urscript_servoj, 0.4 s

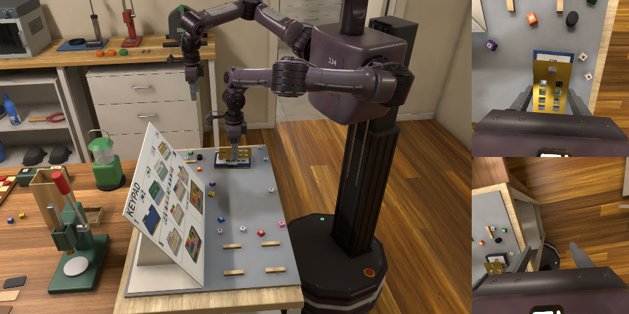R joints 135 60 -135 93 -84 20 -41, 480 -408 188, 0 0 -100, -40 -92 0, 77. L joints 101 -9 -110 81 -70 14 -23, 424 -113 65, 1 0 -100, -39 -92 0, 70. Torso joints 685. Base. Camera 828 955 800, -30 -78 -56, -93 37 -3
servoj([2.3544, 1.0505, -2.3622, 1.6246, -1.4677, 0.3507, -0.7153]) # right
rq_move(76) # right
servoj([1.7632, -0.1593, -1.9129, 1.4094, -1.2285, 0.2363, -0.3947]) # left
rq_move(94) # left
set_torso([0.685])
set_base([0.000, 0.000, 0.0000])

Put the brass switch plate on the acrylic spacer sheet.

servoj([1.7367, -0.1963, -1.9457, 1.3250, -1.2145, 0.2574, -0.4463]) # left
rq_move(117) # left
set_base([0.000, 0.000, 0.0002])
